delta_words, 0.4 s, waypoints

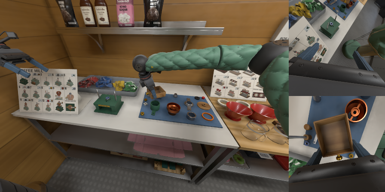R 50 348 533, 33 94 11, 33 0 -95, 88. L -524 175 451, 69 72 4, 21 -16 -96, 110. Camera 486, 0 58 82, 100 0 0

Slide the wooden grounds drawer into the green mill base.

R left 134 up 36 near 60 ccw 24 close 12 L left 1 near 1 tipaway 0
